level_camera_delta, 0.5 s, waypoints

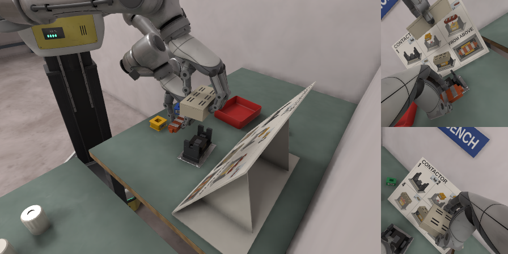R 40 264 461, 0 100 0, 88 0 -47, 51, tips 13 16 134, 25 83 135, 6 84 135, -11 84 131. L -19 418 583, 1 100 -1, -88 1 47, 24, tips 15 -28 134, 26 -68 135, 7 -69 135, -11 -46 61. Camera 515, 2 60 80, 100 -4 0

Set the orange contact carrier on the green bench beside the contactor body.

R500500500500500500485t502539489i498480495m500487496r500494499 L474580516501499501485t501473491i498515495m500513495r500500500
